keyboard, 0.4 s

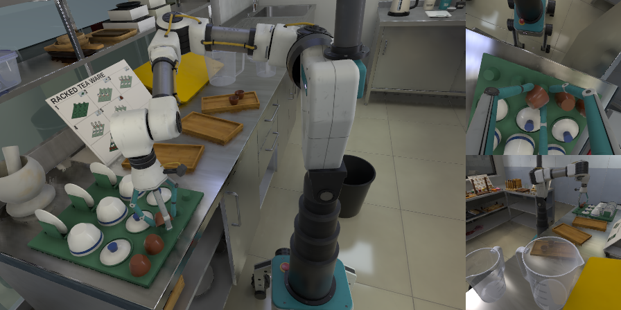R -234 581 508, 2 100 -2, -49 -1 -87, 42, tips 0 -30 200, 18 10 197, -28 16 199. Base. Camera 1475, -5 59 81, 100 9 0

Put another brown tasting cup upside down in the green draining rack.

> d3 f12 s5 k1 x15 thumb 0 -2 1 middle -1 1 1
